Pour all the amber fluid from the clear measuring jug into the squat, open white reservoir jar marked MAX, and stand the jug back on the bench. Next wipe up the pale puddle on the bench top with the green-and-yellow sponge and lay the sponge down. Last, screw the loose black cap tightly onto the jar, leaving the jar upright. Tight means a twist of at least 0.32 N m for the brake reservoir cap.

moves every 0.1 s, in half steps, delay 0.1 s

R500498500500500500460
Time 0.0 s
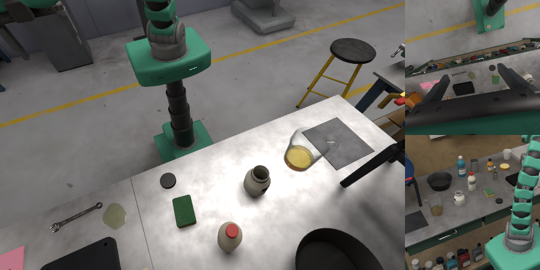C554 R406566367500600500592500539110e427492423

R514502498498498500460
R538510497494494499460
R564518493490490497460
R579524491488488498485
R589528487486488498500
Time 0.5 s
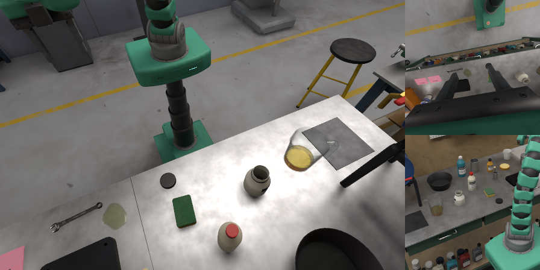C554 R418570365501600494589502545062e432491427

R597530488485486496500
R600530490483484494500
R601530485483484494500
R601530487485484494500
R601528485485484494500
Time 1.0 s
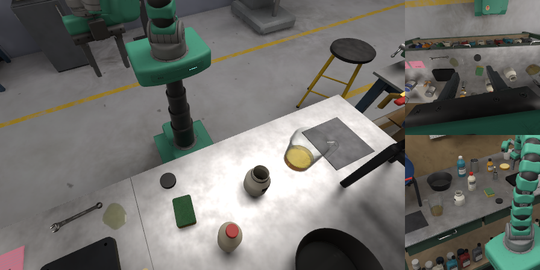C554 R445579361505598480582507556062e444493431

R602530489487484494500
R601530487489484494500
R602532489491484493500
R602532489491484493500
R603530489493484493500
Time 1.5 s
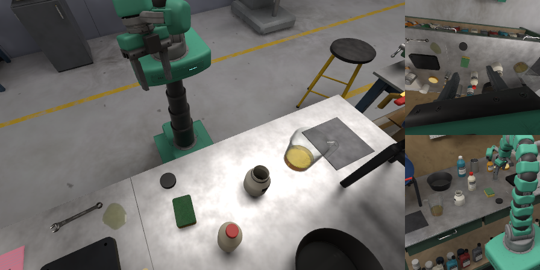C554 R472588358512595472574510567062e455496429

R602532489495484493500
R603532489497482492500
R602530493499482492500
R602532493499482492500
R602532491501482492500
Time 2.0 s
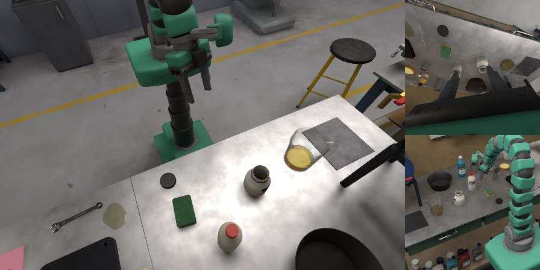C554 R500598355521594473563508578062e467502420

R604532491501482492500
R604532491501482492500
R602532493501482492500
R602532491501482492500
R602532493501480492500
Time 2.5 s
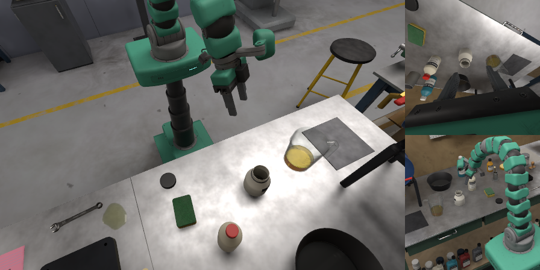C554 R525606352529593478551504586062e478508410

R604532493501480490500
R604530491499482490500
R602532493499482490500
R602532493499482490500
R600530492499482490500
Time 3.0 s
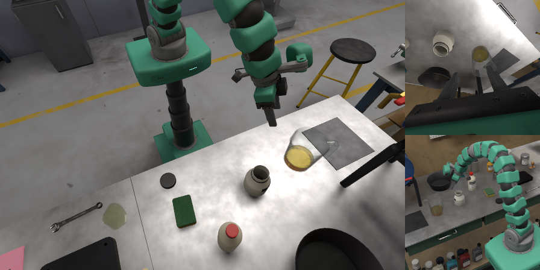C554 R555616349539591486534500594062e497521397

R602532493497482490500
R604530491496482488500
R602534495498480488500
R602530493496482488500
R600532492496482488500
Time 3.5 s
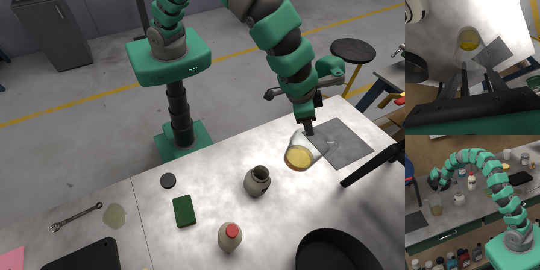C554 R580625347547588492518499598062e511533391

R600532492496482488500
R590536493497486492500
R576538495497492494500
R556534498497496494500
R540530498
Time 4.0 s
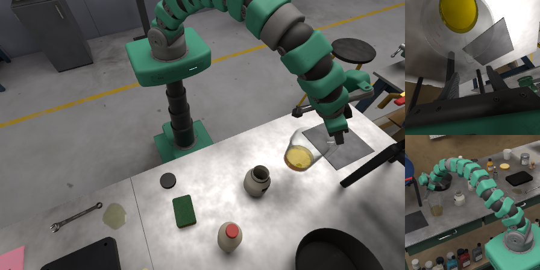C554 R605635345554584498506499600062e533554388

R524518501
R510508501
hold
hold
hold
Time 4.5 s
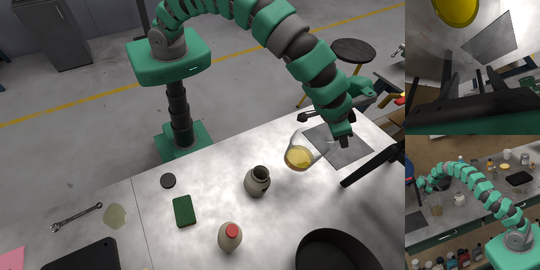C554 R608638345554584497506500600062e535557388

hold
hold
R498494500
hold
R498496502
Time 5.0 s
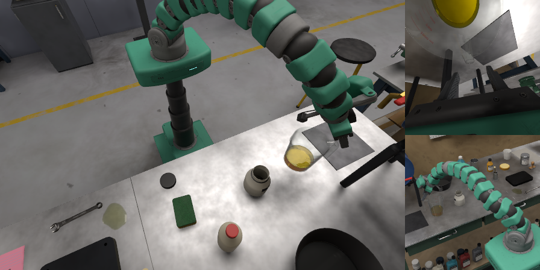C554 R608638345555584497506500600062e535557388

hold
hold
R504516499501500506500
R512536496502500512500
R517550493500502516500
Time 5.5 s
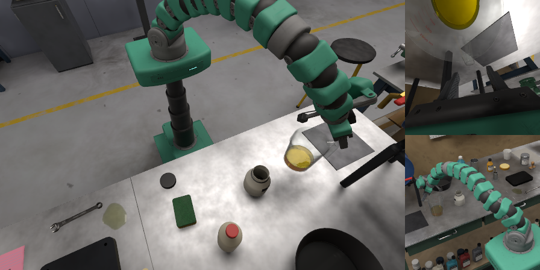C554 R609642344551586498506499600062e539560388

R514554496501502518500
R514554498501500518500
R512550498500500516500
R510538501498500512500
R507526503499500510500
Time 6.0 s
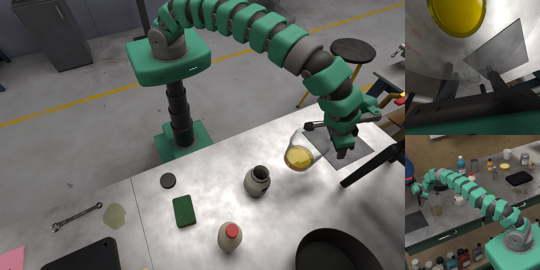C554 R613656343536593498506499600062e550576388

R500514502
hold
hold
R500496502498500500460
R500496500498500500460
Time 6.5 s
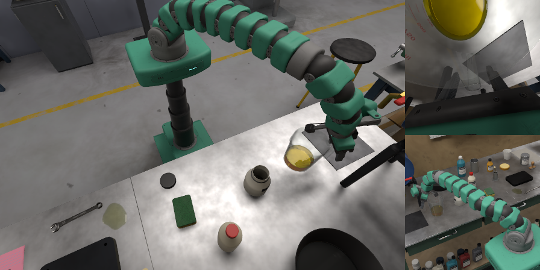C554 R613658343534594499506499600062e551579388

R500496502500500500460
R500498500500500500465
hold
hold
hold
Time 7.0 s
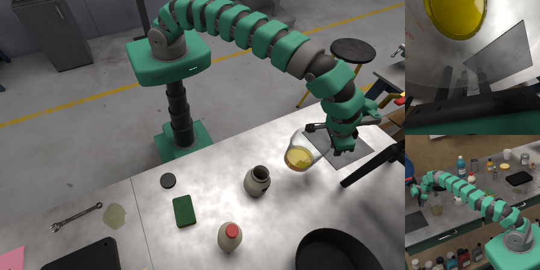C554 R613658343534594498507500600022e551579388

hold
R491482505500500498500
R483466507502502498500
R466450501501502496500
R454448490499502492500
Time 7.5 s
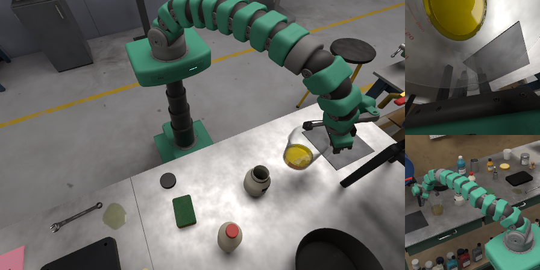C554 R610654344537593498508499600022e549573389

R436446479500500484500
R431446470499500480500
R443442454501502476500
R468436444500502470500
R491438439497502468500
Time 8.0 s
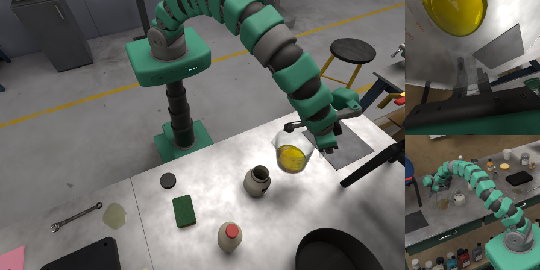C554 R596640335556583495509500600022e528558383

R501438435497502468500
R495438438495504466500
R478442445495504466500
R470450460497502468500
R470470474498502472500
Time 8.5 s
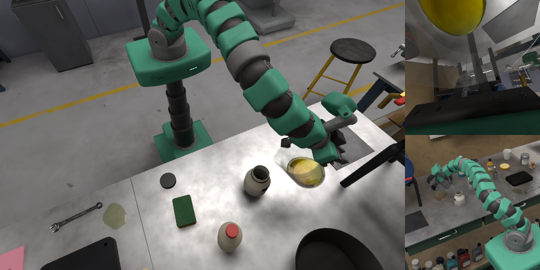C554 R592624318581558491511499599022e513565376

R472488486497502476500
R475496498497500482500
R482500503498500486500
R486502502499500490500e481510495
hold
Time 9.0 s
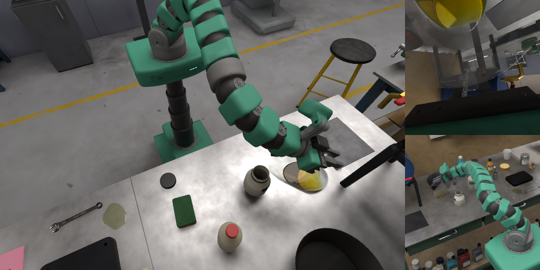C554 R587624316590542489512500599022e506571375

R494496501
hold
hold
R490484501499500492500e483496494
R482472503499500482500e464496491
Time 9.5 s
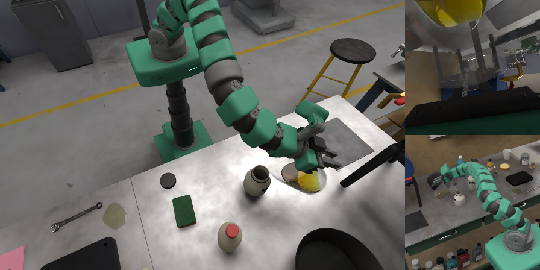C554 R586623316591540489512500599022e504571374

R474468504499500480500e458494488
R479470505497498480500e460498490
R478472501497500482500e468502490
R480480501498502486500e473502494
R484482502498502488500e477502497
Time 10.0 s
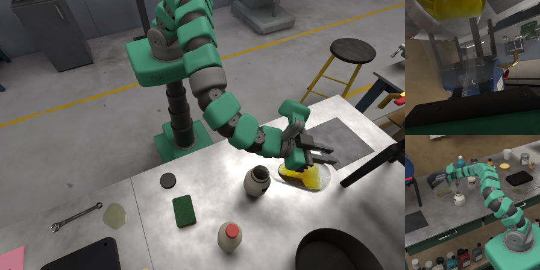C554 R580617317597523487513500599022e494571373

R484484500499502490500e483504494
R488488498499502492500e485502494
R490490499499502492500e485502494
R488490502499502494500e487500494
R490488501499500494500e487500496
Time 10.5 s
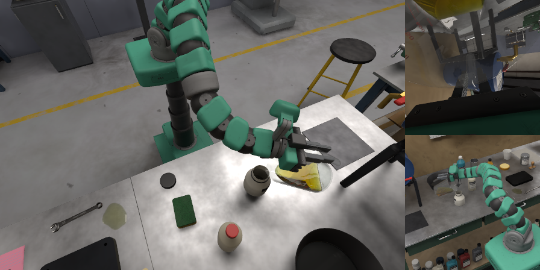C554 R577615316598515485515500599022e490572372

R490484501499500492500e487500494
R488488500499502492500e485502496
R488486500497502492500e487502496
R488486500497502492500e487502496
R490486501499502492500
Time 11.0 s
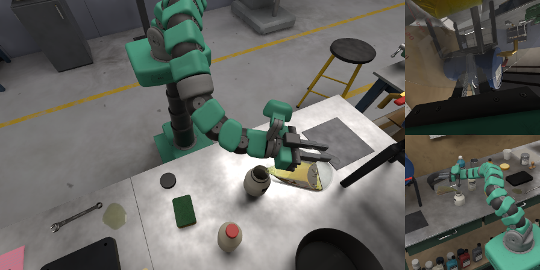C554 R574612316598507483517500599022e486572371

R490488503499502492500
R490488501499502492500
R490486501499500492500e491504495
R490486503499500492500e487500494
R488488502499502492500e487502496
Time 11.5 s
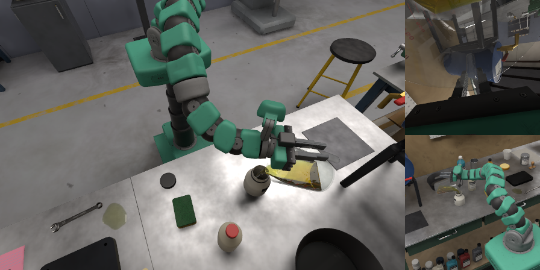C554 R572610316598499482518499598022e483573370

R488488502497502492500e488504500
R486486500497502492500
R486488502499502492500
R488488502499502492500
R490488501499502492500e491504495
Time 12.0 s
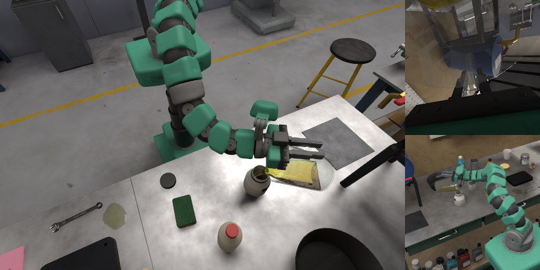C554 R569608316598492480520500598022e481575371

R488490502497502492500e489502492
R488490502497502492500
R488490504499500494500
R488490504499500492500
R488488502497502492500e493508497
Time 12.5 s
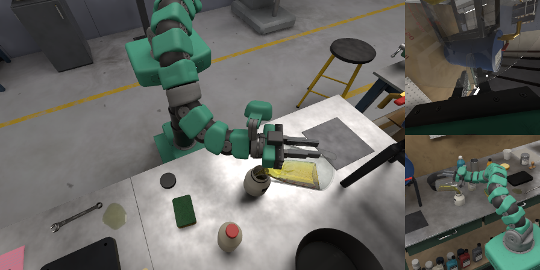C554 R566606316596485478522500598022e478577370

R490490503497502492500e491504493
R486490502499502492500e491506495
R486492500499502492500e492508497
R486492502497502492500
R486492504497502492500
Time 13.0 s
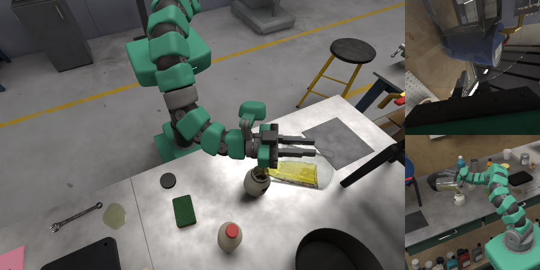C554 R563605316595478476524500597022e476578369

R489490506499502492500
R488490504499502492500
R488492504497500492500e495510497
R488492504497500492500e495508493
R486494504499502490500e493508493
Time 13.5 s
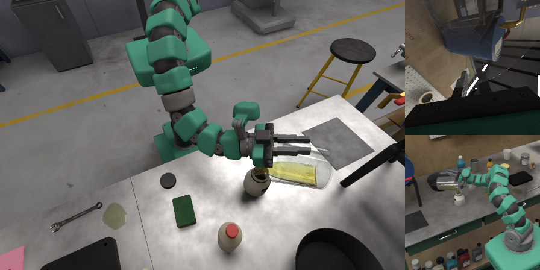C554 R560603317592471476526500597022e474580369

R484492504499502490500
R480490503497502490500
R480490503496502488500
R479490505496504488500
R477490505496504486500
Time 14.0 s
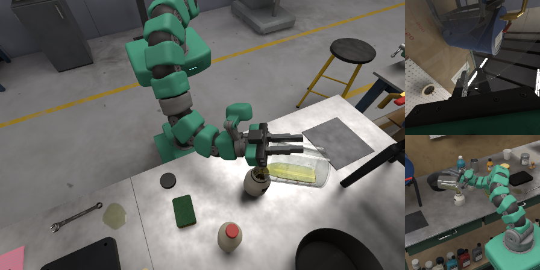C554 R556602317589463474528499596022e472583369

R475488508494504485500e493520497
R475492508494504485500e493520493
R473492508496502484500e493520493
R473492512496502484500
R473494508494504485500
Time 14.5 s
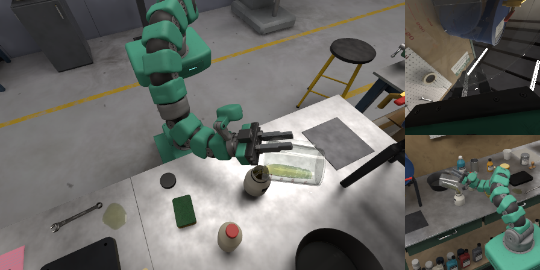C554 R548601319581449473532499595022e469589369

R475496510494504485500
R479498509496502484500
R485498506
R493496505497500494500
hold
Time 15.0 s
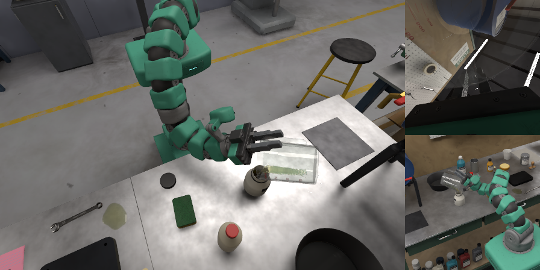C554 R543600321575440473534500594022e469594370

R500496502
hold
hold
hold
hold
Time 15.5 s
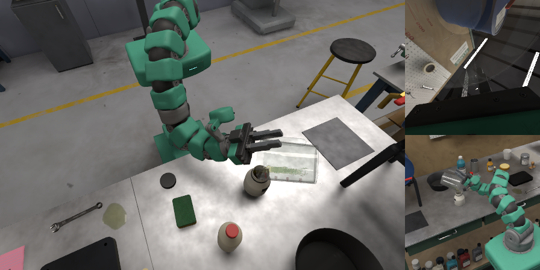C554 R543600321575440473534500594022e469594370

hold
hold
hold
hold
hold
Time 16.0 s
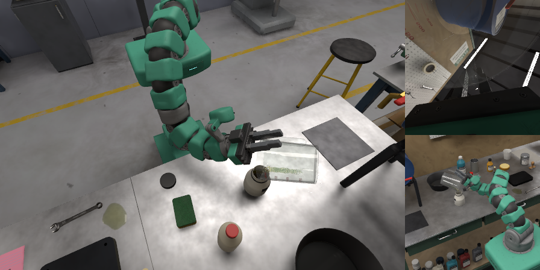C554 R543600321575440473534500594022e469594370

hold
hold
R516498500503498508500
R534500495505498518500
R545500491507496523500
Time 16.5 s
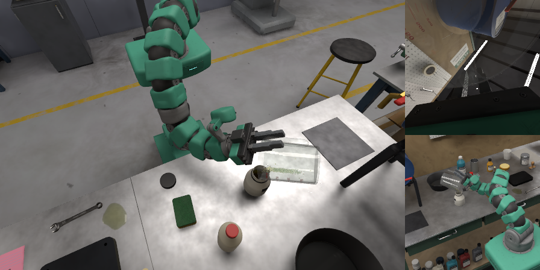C554 R547601320579445473533500595022e469591369

R551504489510492529500
R555504488511492533500
R553504488509492533500
R554508494509492535500
R552516495509494535500
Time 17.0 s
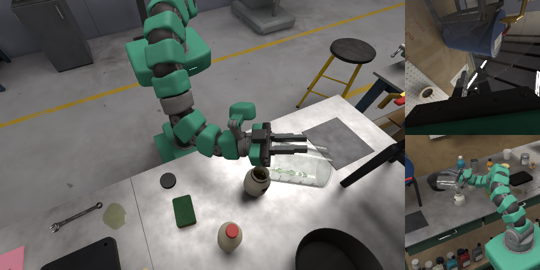C554 R560603317592469476525500597022e473581368

R548516499507492535500
R548518499507492535500
R546518499507492535500
R545518502505494536500
R541518502505496536500
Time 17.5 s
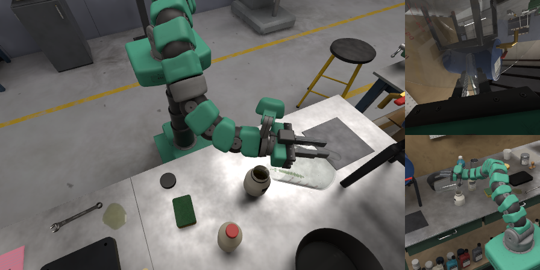C554 R574609316598506483517500599022e484566366

R541520504505496536500
R539522506505496536500
R538526511503496536500
R540532527504496540500
R543544542504498544500
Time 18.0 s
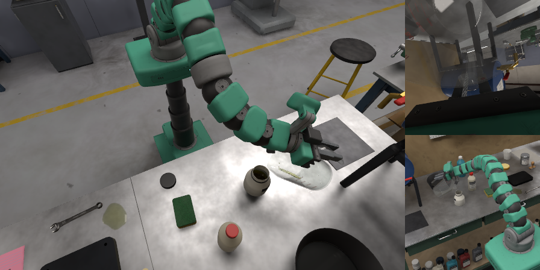C554 R585618319591539489512500599022e499556368

R545554556505498546500
R542560565505498548500
R542562569505498548500
R541560571503498546500
R540560569503498546500
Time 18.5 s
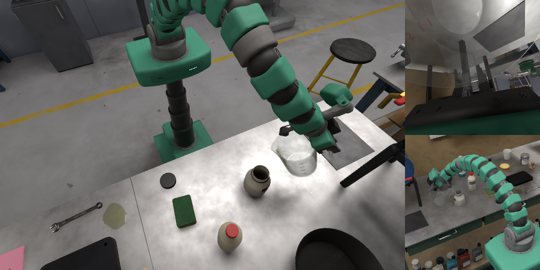C554 R597634335566575494509500600022e522552380

R538560567503498546500
R535556560502498540500
R528556553503498534500
R517556534503500524500
R510550517502500512500
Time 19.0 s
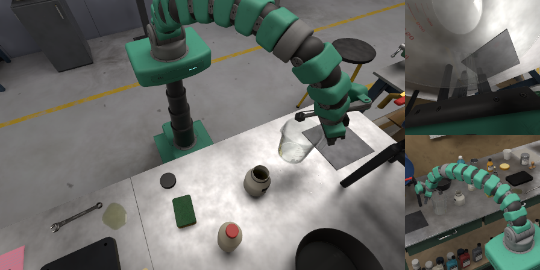C554 R606651350536593497507500600022e539563387

R501542508501500504500
R501524504
R498508502
hold
hold
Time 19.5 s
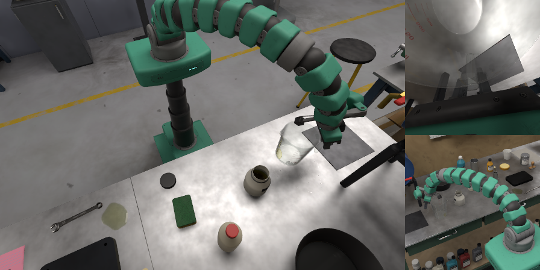C554 R607657351534594497507500600022e541568386

R500498500500500498533
R500496498500500500500
R496476499
R492446501
R484420498500502500500
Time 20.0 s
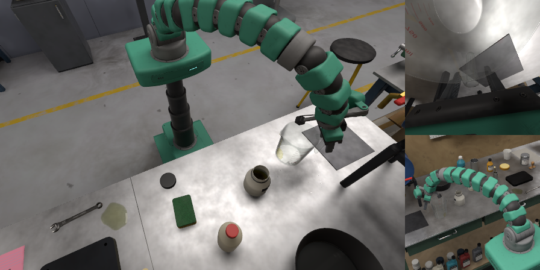C554 R606655350534594498507500600055e541567386

R477410493500504500500
R463410481500510498500
R451412469498516498529
R441418458498520498500
R439424454498522498500
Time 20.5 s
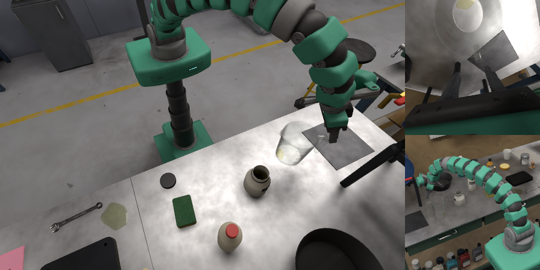C554 R597632345535593493516501599066e534549389

R434426451498522498500
R430432451498524498500
R424438450498526498500
R416448452498528498500
R409470455498528498500
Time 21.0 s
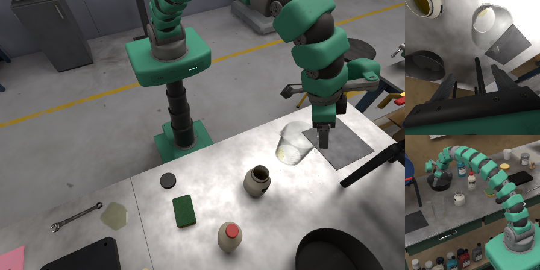C554 R575613330536592482541502591084e518532389

R403490459498528498500
R398516468498528498500
R403536474496526499500
R409552483496524499500
R411560489498522500500
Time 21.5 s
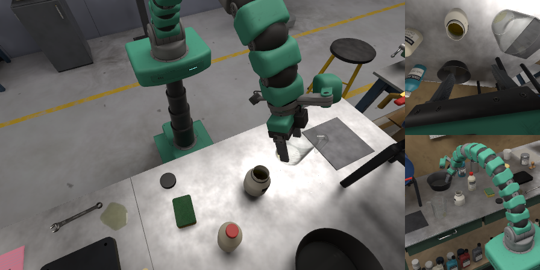C554 R552617323533590472560503580084e507528389

R416564490498522500500
R418566490498522500500
R412566491498522498500
R411562487498522498500
R407558483498524500500
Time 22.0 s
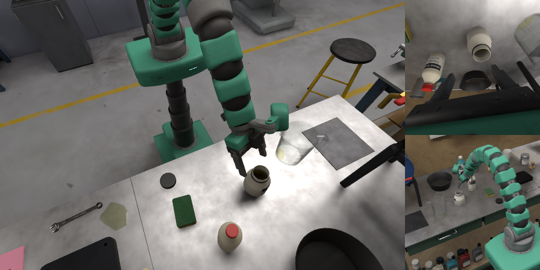C554 R527636319529588463576502565084e492535384

R406550477496526501500
R404544476496526499500
R399538472498528498500
R399532470498528498500
R398524464496528499500
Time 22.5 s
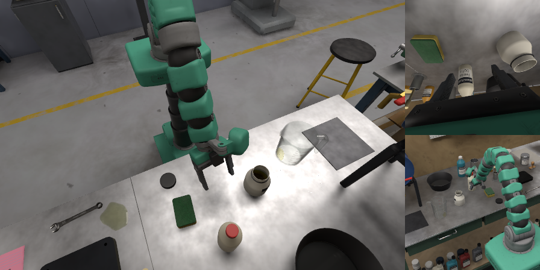C554 R501648312521587455589502545084e477542377

R398520464495530497500
R402522466495528497500
R420532467498524498500
R443540472498518500500
R469542480498510500500
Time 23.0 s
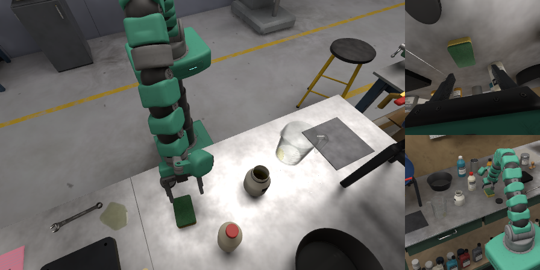C554 R480655304513586450597500525084e466548372

R486536488
R497522496
hold
hold
hold
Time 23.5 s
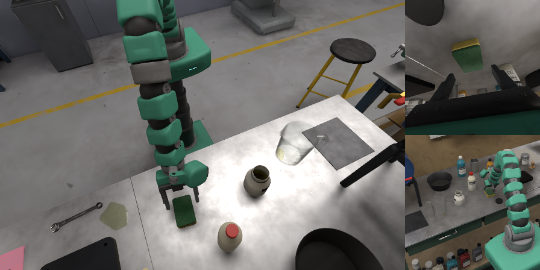C554 R477662301512585449598500522084e463555368

hold
hold
R497518494
R498540486
R500550484
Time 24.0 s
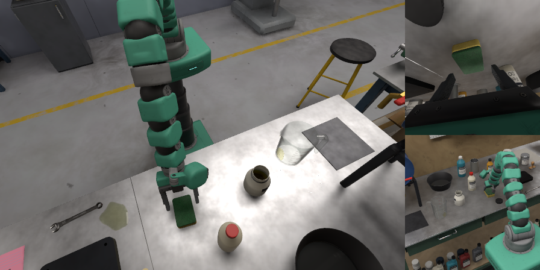C554 R477667300512586450598500522084e463559366

R500544486498502500500
R498538488
R501530490
R499512494
hold
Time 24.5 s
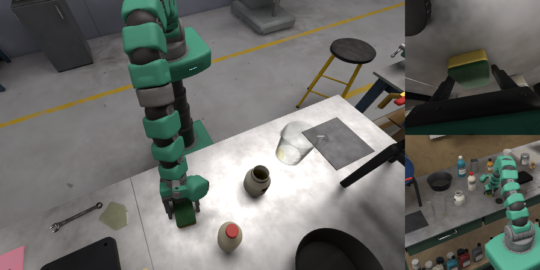C554 R477677297511585449598500521084e463568362

hold
R500496502500500500467
hold
hold
R500498500
